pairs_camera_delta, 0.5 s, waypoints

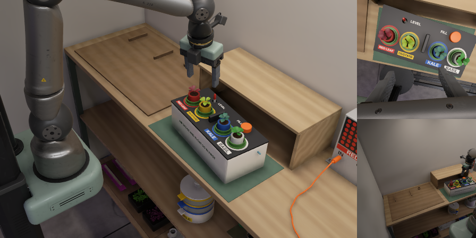R 68 -118 1168, 8 70 71, 80 38 -46, 75. Base. Camera 921, 0 -78 -63

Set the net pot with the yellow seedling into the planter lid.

done
